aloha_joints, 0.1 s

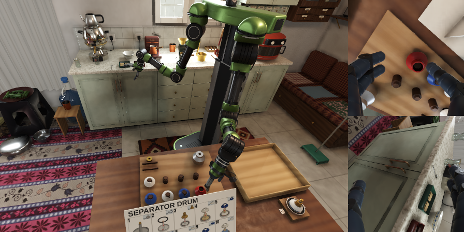R joints 49 11 107 0 -105 0, 445 -648 151, 50 -60 -62, 40 -47 79, 126, tips 0 -75 146, 12 74 147, -12 74 147. L joints 45 14 101 20 -80 152, 470 561 115, 0 0 -100, 97 24 -1, 65, tips 0 42 146, 12 -40 147, -12 -41 147. Torso joints 597. Base. Camera 904 835 902, -42 -64 -64, -86 51 6
[0.790, 0.250, 1.758, 0.343, -1.399, 2.647, 0.52, 0.000, 0.042, 0.146, 0.012, -0.040, 0.147, -0.012, -0.041, 0.147, 0.863, 0.188, 1.859, -0.007, -1.840, 0.004, 1.00, 0.000, -0.075, 0.146, 0.012, 0.074, 0.147, -0.012, 0.074, 0.147, 0.597, 0.000, 0.000, 0.000]

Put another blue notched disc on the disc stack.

[0.622, 0.317, 1.641, 0.215, -1.288, 2.831, 0.52, 0.000, 0.042, 0.146, 0.012, -0.041, 0.147, -0.012, -0.042, 0.147, 0.863, 0.188, 1.860, -0.007, -1.840, 0.003, 1.00, 0.000, -0.075, 0.146, 0.012, 0.074, 0.147, -0.012, 0.074, 0.147, 0.597, 0.000, 0.000, 0.000]
